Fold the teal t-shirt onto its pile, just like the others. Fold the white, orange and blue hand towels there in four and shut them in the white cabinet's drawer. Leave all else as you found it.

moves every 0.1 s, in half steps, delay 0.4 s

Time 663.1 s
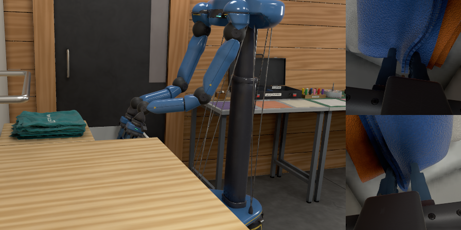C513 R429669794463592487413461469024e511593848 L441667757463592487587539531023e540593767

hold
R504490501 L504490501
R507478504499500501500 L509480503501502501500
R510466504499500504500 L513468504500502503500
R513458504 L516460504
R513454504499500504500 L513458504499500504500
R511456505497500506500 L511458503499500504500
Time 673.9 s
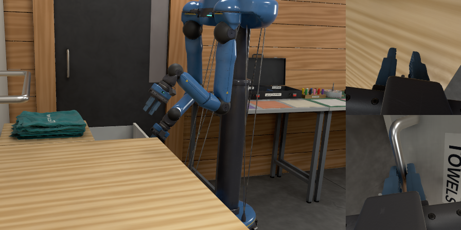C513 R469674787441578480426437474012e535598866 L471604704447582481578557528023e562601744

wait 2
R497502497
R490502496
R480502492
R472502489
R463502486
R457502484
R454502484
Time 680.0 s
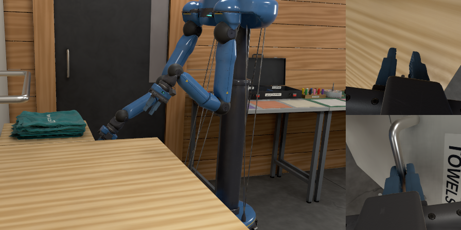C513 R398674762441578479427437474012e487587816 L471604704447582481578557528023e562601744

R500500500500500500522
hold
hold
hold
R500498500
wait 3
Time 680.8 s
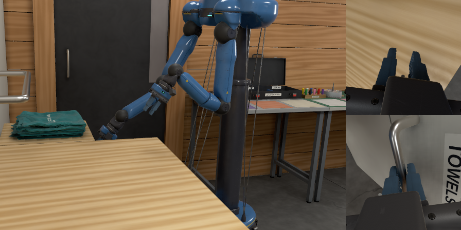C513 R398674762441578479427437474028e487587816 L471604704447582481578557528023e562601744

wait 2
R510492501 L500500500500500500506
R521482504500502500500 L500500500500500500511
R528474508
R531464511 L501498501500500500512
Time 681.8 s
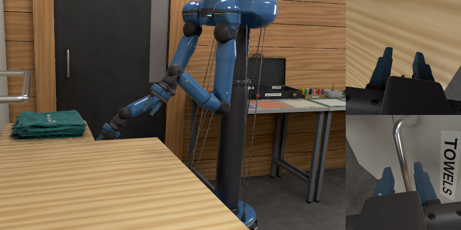C513 R404668764441578479427437474034e497593822 L471605704447583481578556528039e562601744

R537454528
R537454528500500500516 L501500501500500500505
R536454529
R534456531500500500518 L500500500500500500504
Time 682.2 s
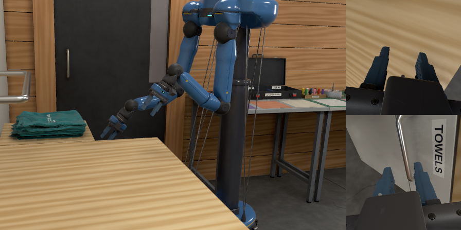C513 R412658769440577479427437475034e508598831 L471604704447583481578556528048e562601744

R534456531
R536454529499502501505 L500498500500500500505
R536454529
R536454529501500501505 L500500500500500500504
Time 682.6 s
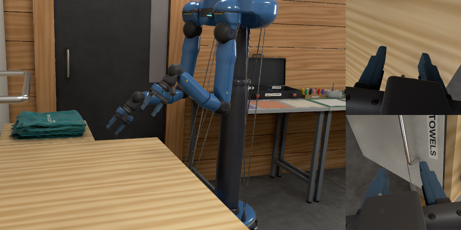C513 R420647776440577478427437475055e517600839 L471605704447583481578556528057e562601744

R536454529
R536454529500500500505 L500500500500500500505
R536454529
R536456529500500500505 L500498500500500500505
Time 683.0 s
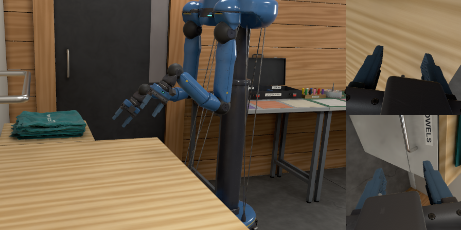C513 R428637782440577479427436475065e525601845 L471604704447583481578556528066e562601744

R532460528
R527466524500500500505 L500500500500500500504
R520472517
R514480511
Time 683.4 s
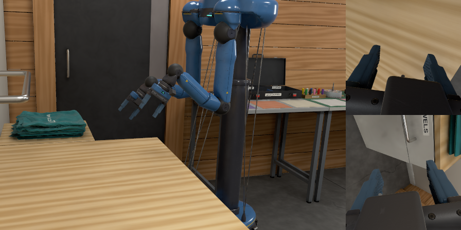C513 R435628788440577479427436475075e531600849 L471605704447583481578556528076e562601744

R509490506
hold
hold
R500500500
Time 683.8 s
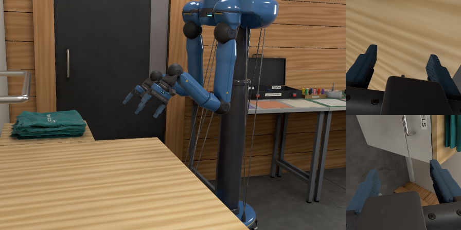C513 R441620793440577478427436475080e536599854 L471604704447583481578556528080e562601744

hold
hold
hold
hold
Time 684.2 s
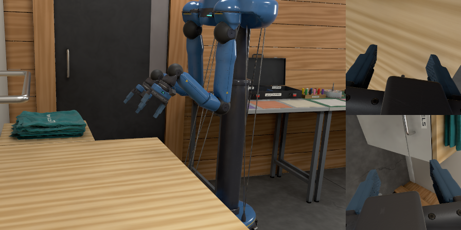C513 R442620793440577478427436475080e536599854 L471605704447583481578556528080e562601744

hold
hold
hold
hold
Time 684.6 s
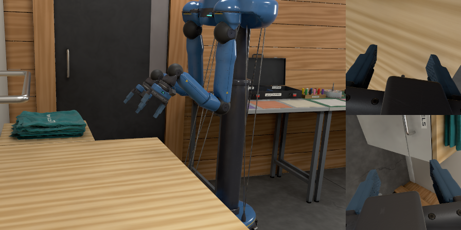C513 R442620793440577479427436475080e536599854 L471605704447583481578556528080e562601744

done
